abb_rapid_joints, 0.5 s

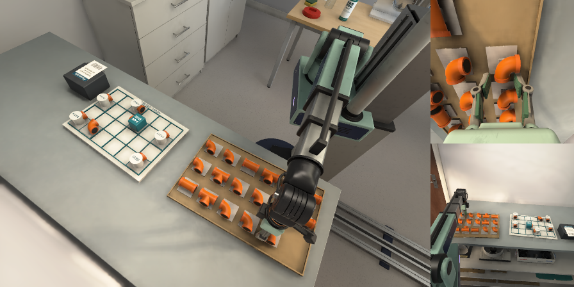R joints -77 88 94 97 0 -89 -88, 191 634 34, 0 0 -100, 25 97 0, 46. Torso joints 610. Base. Camera 361 837 711, 6 -56 -83, -96 -25 10
MoveAbsJ [-77.5,88.4,94.3,96.6,0.0,-88.6,-88.3], vmax, fine, tool0;
g_MoveTo 46.2;
Set_torso [610.3];
Set_base [0.0,0.0,0.0];

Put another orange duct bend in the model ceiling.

MoveAbsJ [-77.5,88.3,94.3,96.6,0.0,-88.5,-88.3], vmax, fine, tool0;
g_MoveTo 18.2;
Set_base [-0.2,0.1,0.0];
